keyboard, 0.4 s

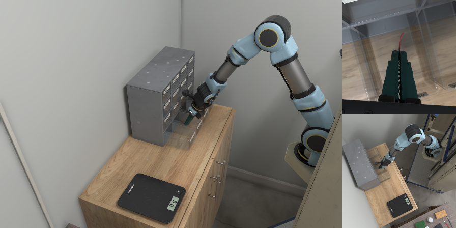R 66 895 1123, -31 90 30, 69 0 72, 1. Camera 941, -1 60 80, 100 1 0

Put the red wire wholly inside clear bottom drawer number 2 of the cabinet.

> a1 f18 x1
